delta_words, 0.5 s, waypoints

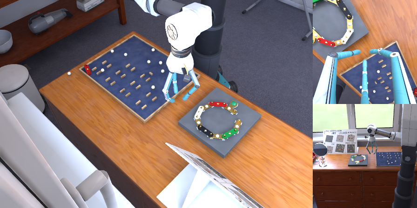R 55 767 657, -1 100 -1, -95 -1 31, 34, tips 0 -23 199, 21 12 199, -21 12 199. Base. Camera 837, -2 78 63, 100 3 0

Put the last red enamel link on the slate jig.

R left 183 away 104 tipaway 3 ccw 21 tipleft 7 open 1t500501500i499500500m501501500 B500500500
